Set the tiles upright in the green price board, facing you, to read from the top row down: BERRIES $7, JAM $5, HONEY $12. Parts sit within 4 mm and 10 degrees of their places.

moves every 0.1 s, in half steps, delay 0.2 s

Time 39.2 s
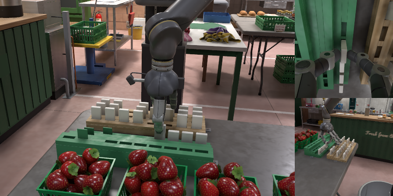C522 R509602454500600500518500598010t500482676i530623659m500515678r470620660e564480516

R500512500
R500506500
R500502500
R500500500
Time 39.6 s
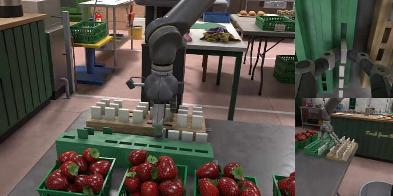C522 R509605454500600500518500598010t500482676i530623659m500515678r470620660e564482516

hold
Rt500501500m500499500r500500501
R500500500
Rt500499500m500501500r500499500
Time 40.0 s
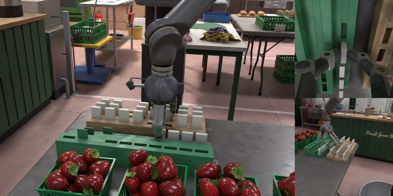C522 R509605454500600500518500598010t500482676i530623659m500515678r470620660e564482516

Rt500498500m500502500r500501498
R500496500t500496500m500503500r500503497
R500486500r500503497
R499474502t500498500i500501499m500503500r500506495
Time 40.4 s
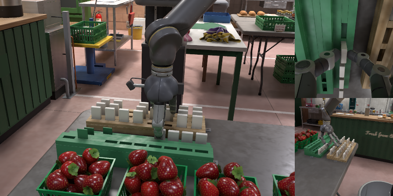C522 R509605454500600500518500598012t500481676i530623659m500516678r470618663e564482516

R507462506r500508493e518478511
R516458517
R540466536i500502498r500503497
R558480555
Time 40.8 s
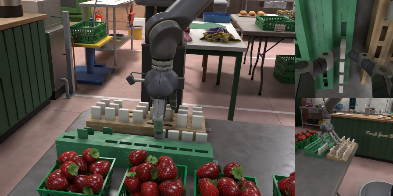C522 R510598455500600500518500598018t500478676i530622659m500519678r470623658e567477518

R571490565502500501500i500503497
R576496571
R578498573e564482563
R574500570504500501500i500504496e561486566
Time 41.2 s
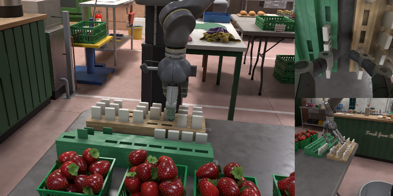C522 R521594465500600500518500598018t500478676i530622660m500520678r470624657e577471526

R568504564e547488556
R559510556e538490550
R539514538e526502534
R521516520i500503497e511510513
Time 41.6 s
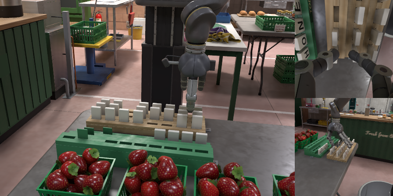C522 R539595482500600501518499598018t500478676i530622659m500520678r470624657e592467542

Re503508503
R502504501
Ri500505496
hold
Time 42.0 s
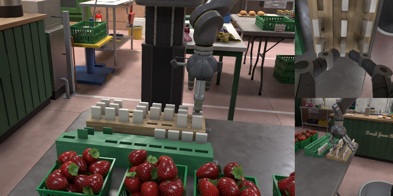C522 R543597486500600501518499598018t500478676i530621660m500520678r470624657e594468545

R498502499i500503497
R498512499
R500522500
R502526501
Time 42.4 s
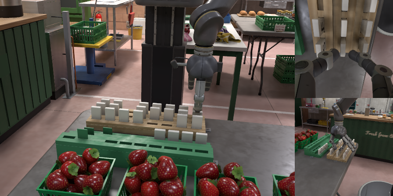C522 R543598486500600502518498598018t500478676i530625657m500520678r470624657e594469545

R502522501
R498514499
R498508499
R500504500
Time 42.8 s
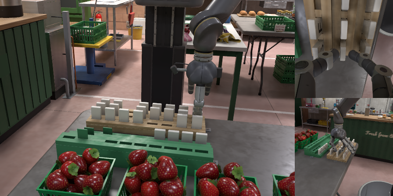C522 R544603486500600502518498598018t500478676i530625657m500520678r470624657e594472544

hold
Rt500504500m500496500
Rt500505500m500495500
Rt500505500m500495500
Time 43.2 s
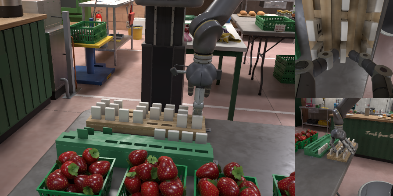C522 R544604486500600502518498598017t500479676i530625657m500519678r470624657e594473543

Rt500505500m500495500
Rt500501500m500499500
Ri500498502m500498499r500499501
R500498500i500497503r500497502
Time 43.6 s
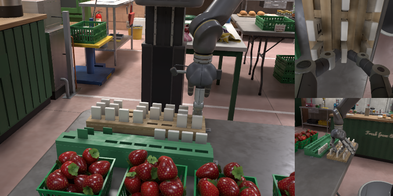C522 R544604486500600502518498598009t500483676i530625657m500516679r470624657e594473543

R500488500r500497503
R500474500i500497502
R498448501i500499500r500498501
R496426499r500499500e501448513
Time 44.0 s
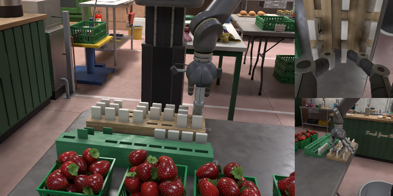C522 R544602486500600502518499598010t500482676i530622659m500515678r470622659e594472544

R481418486i500500501e491446502
R460424472r500501500e474452481
R437440458502500499500t500501499e460468458
R425460448504500499500
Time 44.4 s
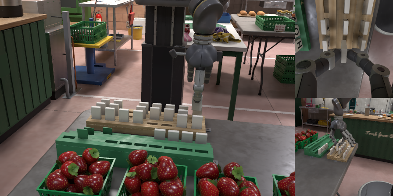C522 R539584483500600501518499598010t500482676i530621660m500515678r470622659e592459544

R416472442504500499500r500499500
R415478439504500499500r500501499
R414478441
R416482442502500499500
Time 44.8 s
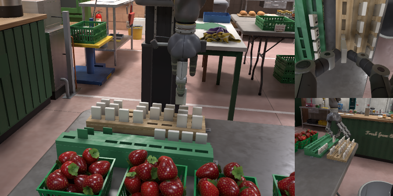C522 R524578472501600504518496598010t500482676i530620661m500515678r470619662e583457534

R418500442502500499500
R422522445502500501500
R440556461
R465582476
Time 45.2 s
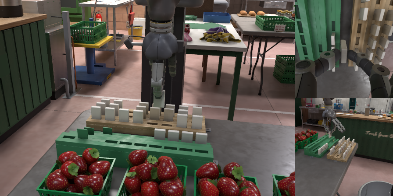C522 R506576460501600507518493598010t500482676i530620661m500515678r470620661e566460520

R484590489r500502498e480568482
R497584497e492562492
R502562501
R502536501
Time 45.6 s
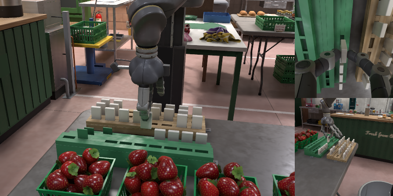C522 R498593455501600508518492598010t500482676i530620661m500515678r470619662e556473512

R501514502
R501506502
hold
hold
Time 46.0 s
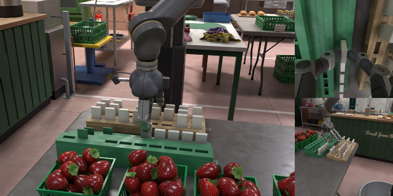C522 R499600455501600507518493598010t500482676i530620661m500515678r470618663e555479512

R500502500
R500508500
R500514500
R500516500
R500514500
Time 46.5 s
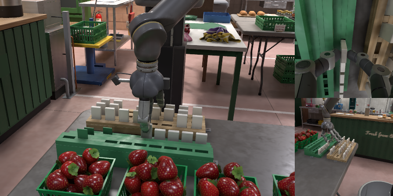C522 R499601455501600507518493598010t500482676i530620661m500515678r470618663e555480512

R500512500
R500508500
hold
hold
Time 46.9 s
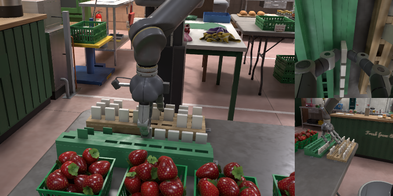C522 R499605455501600507518493598010t500482676i530620661m500515678r470618663e555483511

hold
Rm500499500r500502498
R500502500t500499500m500499500r500501500
R500500500t500498500m500502500
R499496502t500497500m500503500r500501499
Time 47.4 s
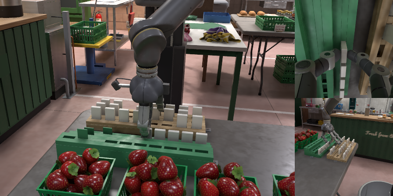C522 R499605455501600507518493598010t500482676i530620661m500515678r470618663e555483511

R499486502t500496500m500504500
R499476502t500498500i500501499r500502498
R496462515i500503497r500504497
R490454537t500499500i500504497r500505496
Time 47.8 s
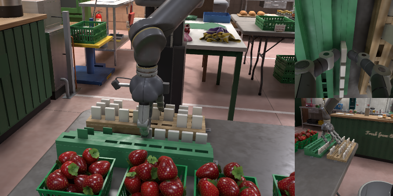C522 R499604455501600507518493598015t500480676i530620661m500518678r470618662e555482511

R483462564498500499500r500504496e527456516
R477480585i500502498r500502498
R476494589498500501500
R478502579498500501500r500505496
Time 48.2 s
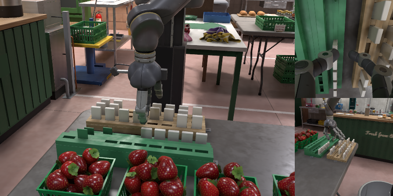C522 R496595465501600505518495598018t500478676i530624658m500519678r470622659e560471514

R485504556
R491506533r500503497
R496504514
hold
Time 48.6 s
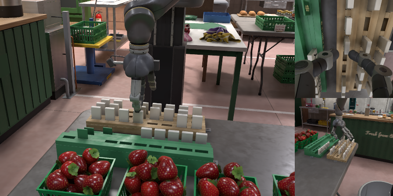C522 R492595480501600503518497598018t500478676i530624657m500520678r470625657e561467516

R500500500500500500500
hold
hold
R500512500
R500524500
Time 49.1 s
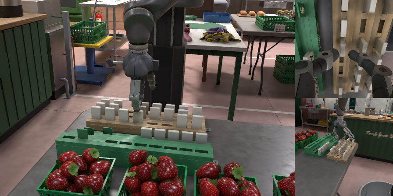C522 R492596481501600503518497598018t500478676i530624657m500520678r470624657e561467516

R500526500
R500522500
R500514500
R500508500
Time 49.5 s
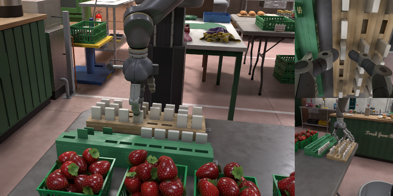C522 R492600481501600504518496598018t500478676i530624657m500520678r470624657e560471515

hold
hold
Rt500504500m500495500
Rt500505500m500494500
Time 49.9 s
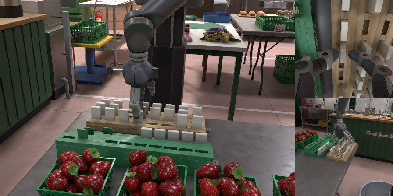C522 R492602481501600504518496598018t500478676i530624657m500520678r470624657e560471514

Rt500505500m500494500
Rt500505500m500494499
Rt500501500m500497499
Ri500498502r500498502
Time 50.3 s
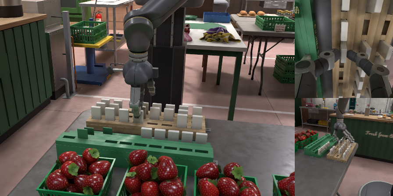C522 R492602481501600503518496598009t500482676i530624657m500514679r470624657e560471514

R500498500t500500499r500497503
R500488500i500497503
R500470500m500498499
R500442500
R494420498e507450512
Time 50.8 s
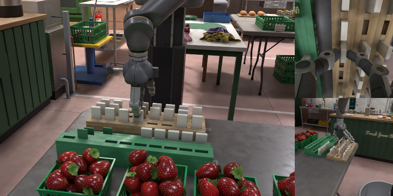C522 R492601481501600503518496598009t500481676i530622659m500514679r470623659e560471515

R475414487
R453422475
R428446460502500499500
R409472452
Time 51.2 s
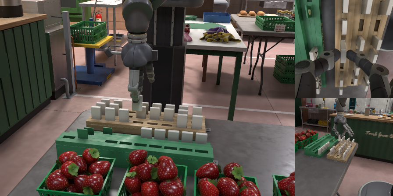C522 R490585480500600503518497598010t500481676i530621660m500514678r470622660e561460517

R402494448
R406510449502500501500
R418538457
R437564464
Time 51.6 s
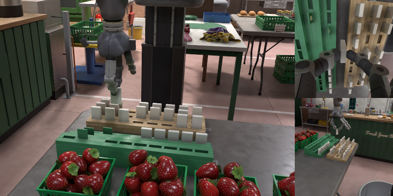C522 R472578470501600504518495598010t500481676i530621660m500514678r470622660e545459510

R464584480
R489588493e479564492
R500568500e493552496
R502540501
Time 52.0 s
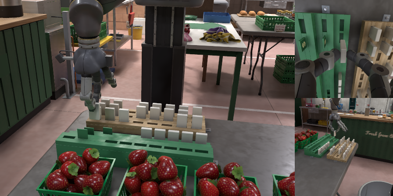C522 R457590463501600506518494598010t500481676i530621660m500514678r470622660e530472504

R502518501
hold
R502500501
hold
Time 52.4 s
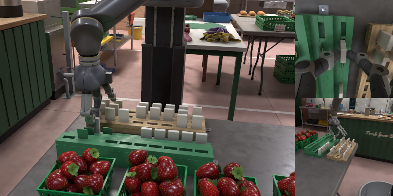C522 R457600463501600505518495598010t500481676i530621660m500514678r470621660e529480504

hold
R500504500
R502508501
R501514502
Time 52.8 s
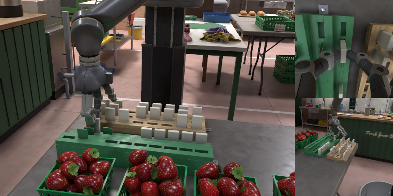C522 R458601463501600505518495598010t500481676i530621660m500514678r470621660e529480504

R499516502
R498516501
R500512500
R501506498
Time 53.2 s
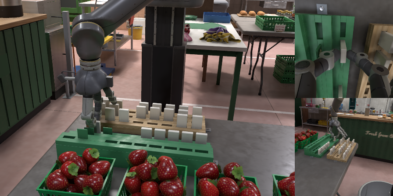C522 R458603463501600505518495598010t500481676i530621660m500514678r470621660e528482504

hold
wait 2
R500500500m500499500
R500502500t500501500m500499500
R500500500t500498500m500502500
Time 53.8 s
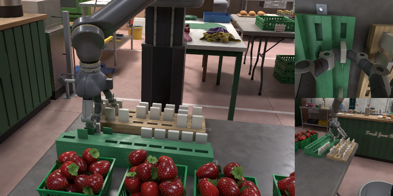C522 R458605463501600505518495598010t500481676i530621660m500514678r470621660e528483504

R500496500t500497500m500503500
R500486500t500495500m500504500
R501472504t500497500i500501499m500505500r500501499
R505456518t500499500i500502498r500502498
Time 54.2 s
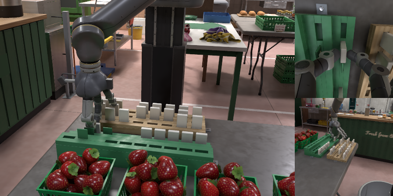C522 R458605463501600505518495598012t500480676i530621660m500516679r470622660e528483504

R512448539i500503497
R519460567r500502498e542446512
R527480592498500499500r500502498e544458512
R528496601i500501499e540464513
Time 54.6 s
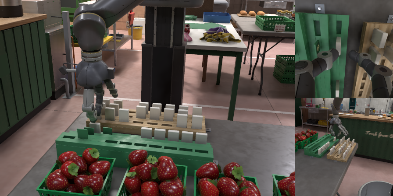C522 R459596467500600505518495598019t500477676i530622659m500520679r470623659e532475504

R530504602m500499500
R530510603500500500500
R528510601498500499500
R528512595e521488508
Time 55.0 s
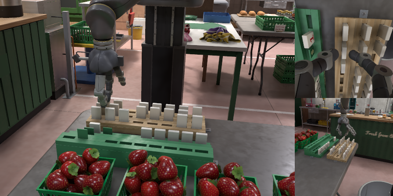C522 R465594488500600503518497598020t500477676i530624657m500520679r470624657e541466507

R524516581
R516520556
R507520529
R503512511
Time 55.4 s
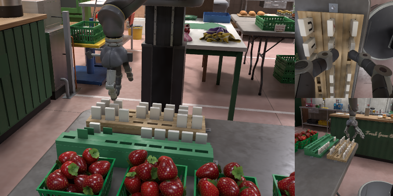C522 R471597510500600501517498598019t500477676i530624657m500520679r470625657e545463509

hold
R500500500
hold
hold
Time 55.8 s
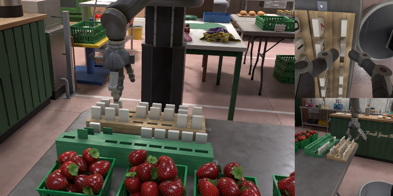C522 R472599512501600502517498598019t500477676i530624657m500520679r470625657e545464509

hold
R500512500
R500524500
R501526498
R500522500
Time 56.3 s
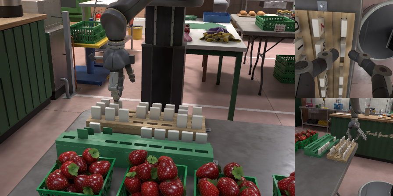C522 R472600512501600502518498598019t500477676i530624657m500519679r470625657e545465509

R500514500
R500508500
R500504500
hold
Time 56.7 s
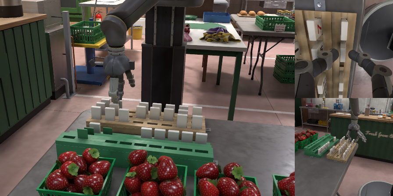C522 R472605512501600502518498598019t500477676i530624657m500519679r470625657e544469508

hold
Rt500505500m500494500
hold
Rt500505500m500494499
Rt500505500m500494499
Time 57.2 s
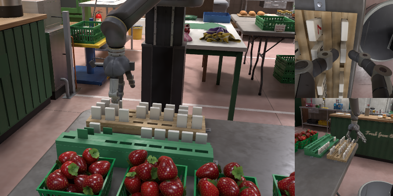C522 R472606512501600502518498598014t500479676i530624657m500517679r470625657e544469508

Rt500501500i500500501m500497499r500499501
Ri500498502r500498502
R500494500t500500499i500497503r500497503
R500484500i500497503r500497503
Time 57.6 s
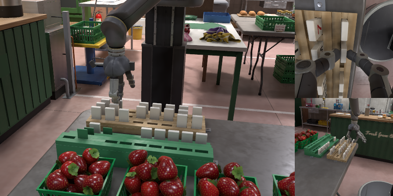C522 R472606512501600502518498598009t500482676i530624657m500514679r470625657e544469508

R500464500m500498499
R500440500r500499500
R494430492i500500499
R485430473e507452512
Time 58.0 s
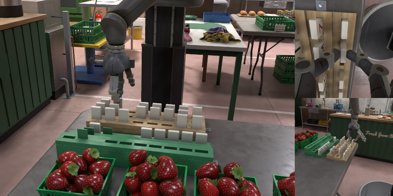C522 R472602512501600502517498598009t500481676i530622660m500514678r470622660e544466508

R474442449
R466460428i500499501
R457472416502500499500
R453478413504500499500
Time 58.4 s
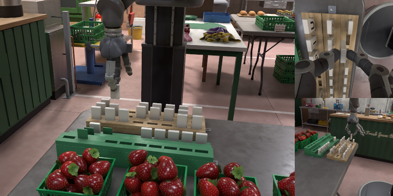C522 R469587506500600502518498598010t500481676i530621659m500514678r470616664e545455511

R453480413504500501500
R453480413502500501500
R454486411502500501500
R454496411502500499500e449546482
